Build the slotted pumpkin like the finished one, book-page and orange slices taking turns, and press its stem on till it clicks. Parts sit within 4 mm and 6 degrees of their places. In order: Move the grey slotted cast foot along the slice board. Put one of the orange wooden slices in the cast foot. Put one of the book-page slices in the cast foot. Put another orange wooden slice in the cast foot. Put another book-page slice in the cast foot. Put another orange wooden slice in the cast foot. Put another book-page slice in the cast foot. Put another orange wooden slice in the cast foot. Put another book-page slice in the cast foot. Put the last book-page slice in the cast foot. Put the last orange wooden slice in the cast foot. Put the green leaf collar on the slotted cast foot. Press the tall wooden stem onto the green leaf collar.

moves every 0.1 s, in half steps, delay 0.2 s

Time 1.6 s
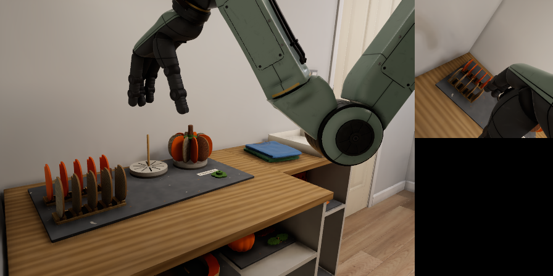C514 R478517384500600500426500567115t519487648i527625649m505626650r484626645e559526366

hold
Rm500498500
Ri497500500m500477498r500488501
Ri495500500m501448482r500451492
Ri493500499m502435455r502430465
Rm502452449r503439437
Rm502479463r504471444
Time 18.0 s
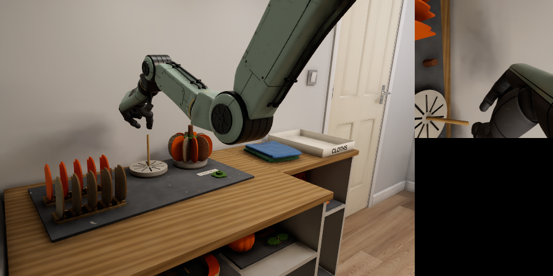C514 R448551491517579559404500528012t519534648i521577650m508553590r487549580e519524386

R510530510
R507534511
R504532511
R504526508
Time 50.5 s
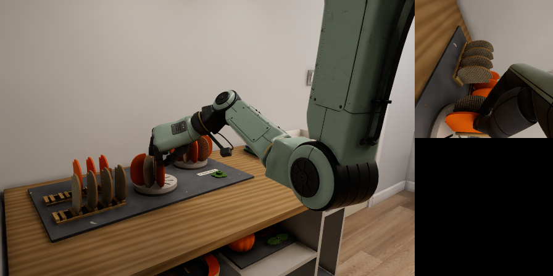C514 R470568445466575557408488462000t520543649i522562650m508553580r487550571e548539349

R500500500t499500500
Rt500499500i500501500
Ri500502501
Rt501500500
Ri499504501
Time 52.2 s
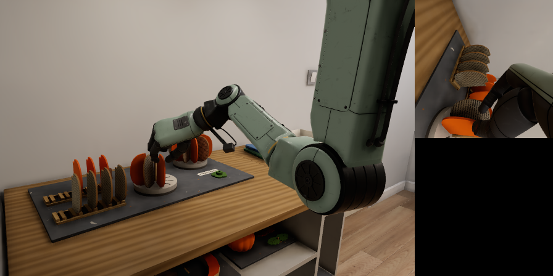C514 R472562439466575557408488462005t519539649i521573651m508552589r487549580e550539344

R437486428497488500500
R423492424499486502500
R414498422497486503500
R412502425497484503500
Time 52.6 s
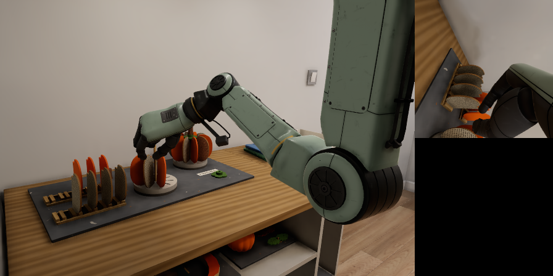C514 R463557426464576554410488457004t519540649i521573651m507552590r487549580e552539341

R414506435497484503500
R418512443497486503500
R428518459497490503500
R442524476497492503500
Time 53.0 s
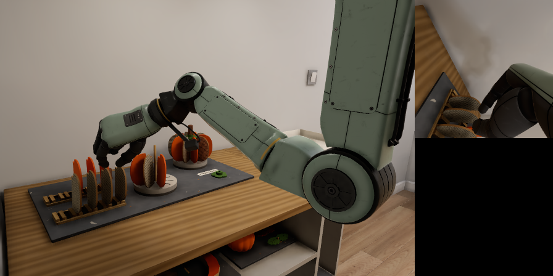C514 R444557410457576549416486448004t519540649i521573651m507552590r487549580e551539343

R458526494497494503500
R475524508
R488516511
R498508506
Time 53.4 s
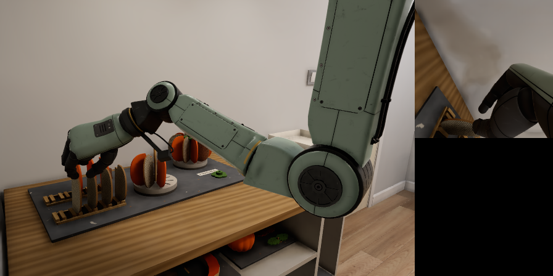C514 R430563404454576545419484443004t519540649i521573651m507552590r487549580e546539347

hold
R500500500
hold
R497502503
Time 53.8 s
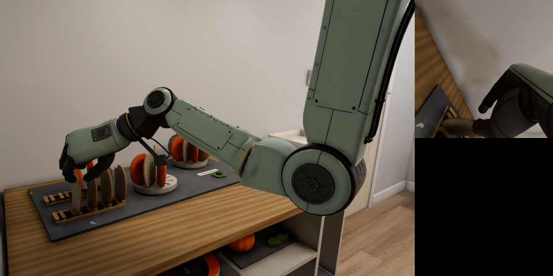C514 R429564405453576545419484443004t519540649i521573651m507552590r487549580e545539348

R495508509
R493512512
R491516514
R491516514t500504500i501495500
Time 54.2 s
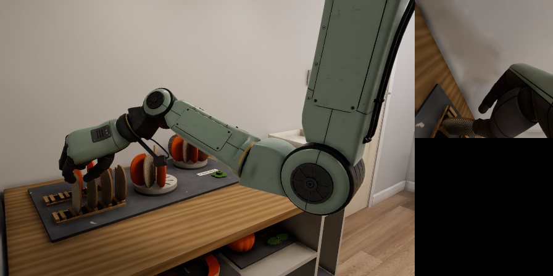C514 R429566406453576545419484443004t519540649i521573651m507552590r487549580e544538349

R490516512500498500500t500505500i501494500
R492514509t500505500i501494500
R495510506t500505500i501493500
R496504505t500505500
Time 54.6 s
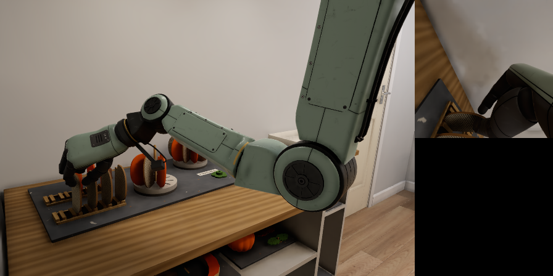C514 R427569408453576545420484443000t520542649i522570651m507552590r487549580e542538350

R499502502t500505500
Rt500503499i500495498m500500499r500500499
Rt501506498i501493498m501500496r500500497
Rt501506497r500500496
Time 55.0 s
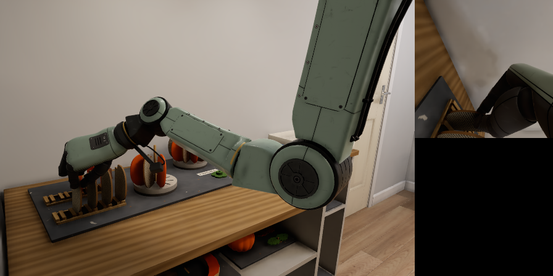C514 R426570409453576544420484443000t519546650i522565651m507552590r487549580e542538351

R500488500i501496499m500500496
R500464500m500500496r500500497
R495440506497508503500m500500496r500500497
R491426514491520505500
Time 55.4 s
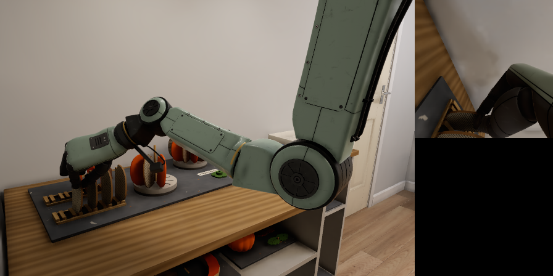C514 R426569409453576544420484443000t520544649i523563651m508552586r487549576e542538351

R489426522484530507500m500501497r500501497
R488438527480536509500
R489452530481540508500
R492460532482540506500
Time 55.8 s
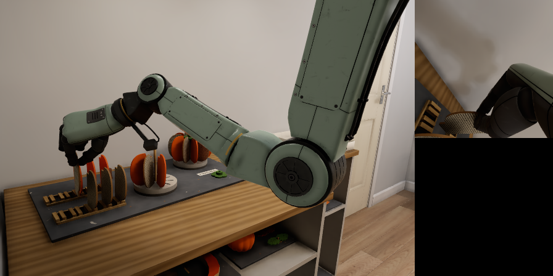C514 R425555412456578545414477455000t519545649i523563651m508553581r487549573e539538352

R495464532482542506500
R497470532482542503500
R502474533483544499500
R505478535485546496500
